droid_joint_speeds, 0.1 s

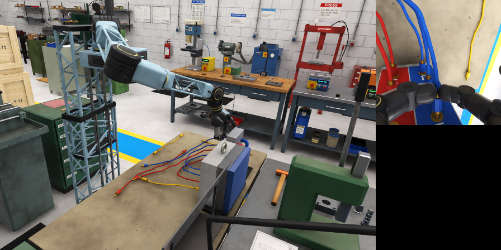R joints 53 99 68 106 -108 50 -21, 726 55 163, 24 29 -93, 14 94 32, 0, tips 0 -14 158, 30 94 177, 0 9 161, -30 95 176. Torso joints 877. Base. Camera 925 -1160 746, -29 87 -40, 94 34 5

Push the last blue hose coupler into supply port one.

[0.00, 0.00, 0.00, 0.00, 0.00, 0.00, 0.00, 1.00, 0.000, 0.010, -0.010, 0.000, 0.000, 0.000, 0.000, -0.020, -0.020, 0.000, 0.000, 0.000, 0.000, 0.000, 0.000, 0.00]
